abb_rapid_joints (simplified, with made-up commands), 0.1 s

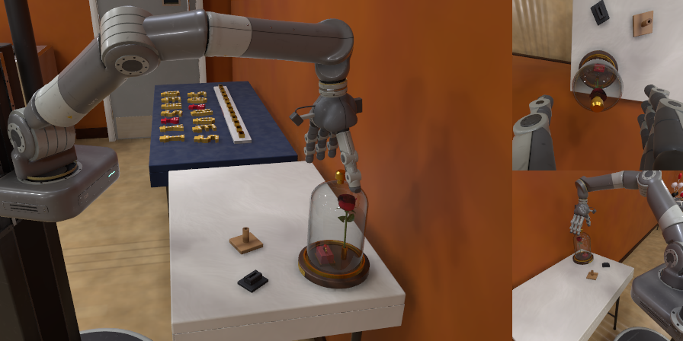R joints 25 51 61 69 -71 91 -114, 741 87 285, 10 5 -99, -47 88 -1, 152, tips 0 -92 176, 30 90 179, 0 91 178, -30 90 179. Torso joints 768. Camera 754 -898 725, -18 89 -42, 98 20 0
MoveAbsJ [24.9,51.1,60.8,68.9,-70.8,90.8,-114.4], v10, fine, tool0;
g_MoveTo 152.3;
Set_thumb [0.0,-91.7,176.3];
Set_index [30.3,89.9,178.6];
Set_middle [0.0,90.6,178.2];
Set_ring [-30.3,90.0,178.6];
Set_torso [768.2];

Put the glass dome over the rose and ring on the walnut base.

MoveAbsJ [26.6,46.6,62.1,69.4,-69.3,95.0,-117.0], v400, fine, tool0;
Set_thumb [0.0,-92.3,176.2];
Set_index [30.3,90.8,178.6];
Set_middle [0.0,90.4,178.3];
Set_ring [-30.3,90.9,178.6];
